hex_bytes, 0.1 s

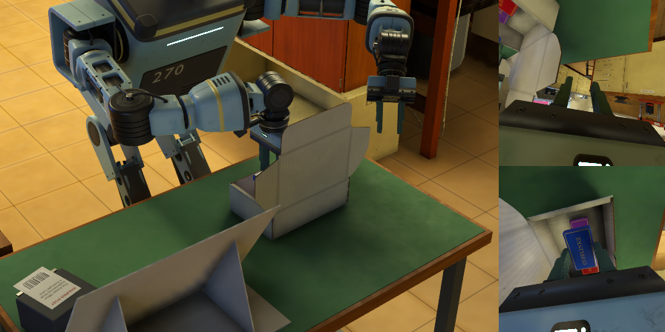R 49 1031 1600, -1 100 0, -62 0 78, 44. L 322 951 1662, -9 62 -78, 99 -1 -12, 35. Base. Camera 1145, 0 54 84, 100 0 0

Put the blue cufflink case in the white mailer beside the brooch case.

7FC7FF8C2800800800ABB800800800800800800AF1800800800
